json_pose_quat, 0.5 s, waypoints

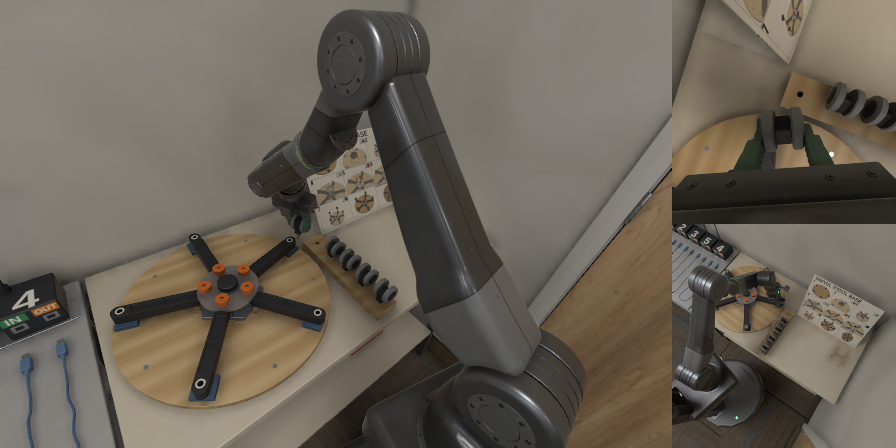R 654 68 111, 17 -22 -96, -78 -62 1, 44. Base. Camera 14 311 641, 69 -39 -61, -43 -90 9
{"arm": {"position": [0.654, 0.068, 0.111], "rotation": [0.062, 0.893, -0.429, 0.123], "gripper": 0.044}, "base": [0.000, 0.000, 0.000]}

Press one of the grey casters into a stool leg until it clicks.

{"arm": {"position": [0.632, 0.215, 0.130], "rotation": [0.010, 0.988, -0.063, 0.140], "gripper": 0.025}}
